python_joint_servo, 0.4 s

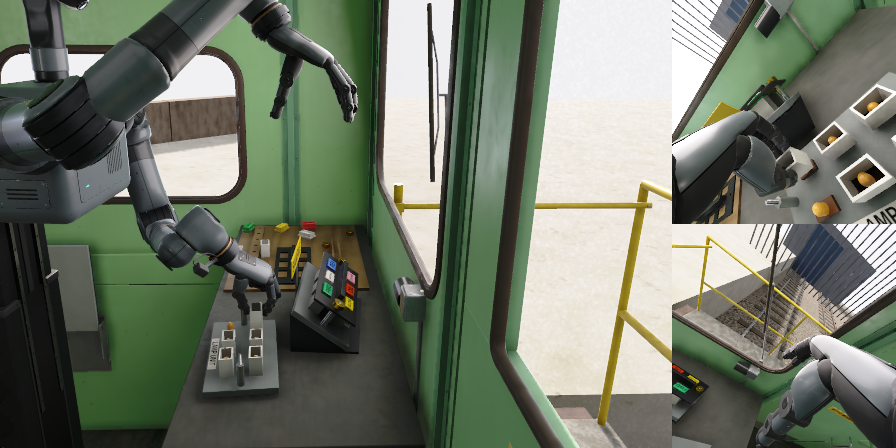R joints 80 65 -35 95 -108 100 -139, 562 -152 519, 0 0 -100, 100 0 0, 96, tips 17 -13 122, 29 106 123, 6 107 125, -18 107 121. L joints 10 9 -59 106 -27 -101 64, 425 7 82, -4 20 -98, -98 -20 0, 21, tips 17 -27 124, 25 -64 125, 6 -65 125, -14 -42 56. Torso joints 777. Base. Camera 655 -1095 639, -5 95 -31, 100 6 1
right.servo_j([1.398, 1.130, -0.604, 1.656, -1.882, 1.737, -2.429])
right.gripper.move(0.096)
right.move_thumb(0.017, -0.013, 0.122)
right.move_index(0.029, 0.106, 0.123)
right.move_middle(0.006, 0.107, 0.125)
right.move_ring(-0.018, 0.107, 0.121)
left.servo_j([0.173, 0.151, -1.035, 1.856, -0.463, -1.765, 1.117])
left.gripper.move(0.021)
left.move_thumb(0.017, -0.027, 0.124)
left.move_index(0.025, -0.064, 0.125)
left.move_middle(0.006, -0.065, 0.125)
left.move_ring(-0.014, -0.042, 0.056)
torso.move(0.777)
base.move(0.000, 0.000, 0.000)

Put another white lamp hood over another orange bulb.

left.servo_j([0.161, 0.159, -1.041, 1.834, -0.466, -1.734, 1.135])
left.gripper.move(0.006)
left.move_thumb(0.019, -0.044, 0.119)
left.move_index(0.024, -0.055, 0.122)
left.move_middle(0.006, -0.058, 0.122)
left.move_ring(-0.013, -0.042, 0.056)
